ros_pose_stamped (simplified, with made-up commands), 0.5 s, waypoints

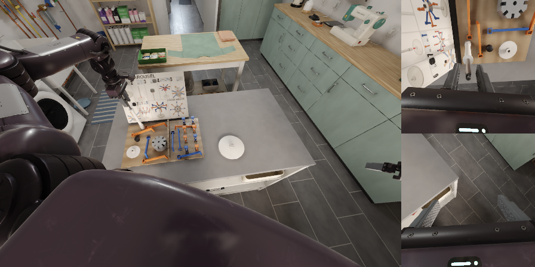R 431 -465 1224, 51 -23 -83, -12 -97 20, 110. L 459 581 1106, -1 0 -100, -93 -36 1, 30. Base. Head 22 57. Camera 119 26 1610, 50 20 -84, 37 -93 0
right_pose: {position: {x: 0.4305, y: -0.4649, z: 1.2241}, orientation: {x: 0.956, y: -0.030, z: 0.270, w: 0.112}}
right_gripper: {position: 0.1100}
left_pose: {position: {x: 0.4586, y: 0.5813, z: 1.1060}, orientation: {x: 0.825, y: -0.565, z: -0.003, w: 0.002}}
left_gripper: {position: 0.0301}
base: {forward: 0.0000, left: 0.0000, turn_left: 0.000}
head: {pan: 0.378, tilt: 0.998}

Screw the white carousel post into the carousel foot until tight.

right_pose: {position: {x: 0.4303, y: -0.4652, z: 1.2241}, orientation: {x: 0.956, y: -0.030, z: 0.270, w: 0.111}}
left_pose: {position: {x: 0.4586, y: 0.5813, z: 1.0720}, orientation: {x: 0.825, y: -0.565, z: -0.004, w: -0.001}}
base: {forward: 0.0003, left: -0.0007, turn_left: 0.000}
head: {pan: 0.381, tilt: 0.999}
